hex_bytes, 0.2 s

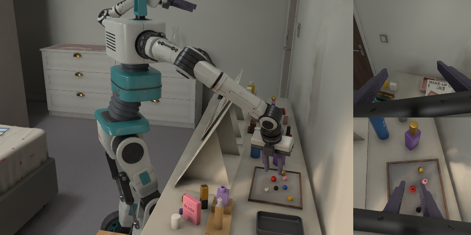R 353 588 1150, 22 89 40, 86 1 -50, 36. L 85 70 2004, 96 29 3, 7 -14 -99, 128. Base. Camera 640, 0 33 95, 100 -1 0

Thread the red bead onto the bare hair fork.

7E680681C800800800B62800800800800800800000800800800
